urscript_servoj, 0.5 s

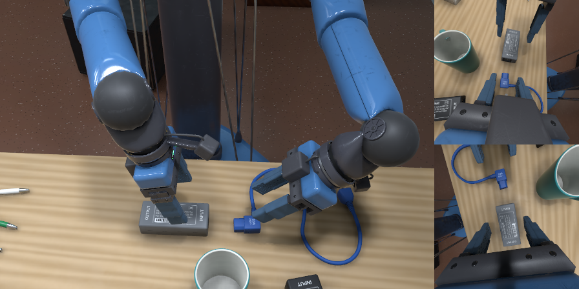R joints -8 2 98 14 -94 114, 461 -109 88, 6 25 -97, 97 -24 0, 71. L joints -6 17 70 42 -94 -98, 499 23 94, -17 -66 -73, -97 24 0, 44. Torso joints 781. Base. Camera 850 -126 681, -63 13 -77, 20 98 0
servoj([-0.1385, 0.0400, 1.7100, 0.2414, -1.6473, 1.9830]) # right
rq_move(64) # right
servoj([-0.1007, 0.3016, 1.2213, 0.7398, -1.6342, -1.7043]) # left
rq_move(136) # left
set_torso([0.781])
set_base([0.000, 0.000, 0.0000])

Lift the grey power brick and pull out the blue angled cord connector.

servoj([-0.1208, 0.0520, 1.8326, 0.2486, -1.7851, 1.9993]) # right
rq_move(62) # right
servoj([-0.0775, 0.2963, 1.3667, 0.7531, -1.7563, -1.6251]) # left
set_base([0.000, 0.000, -0.0002])
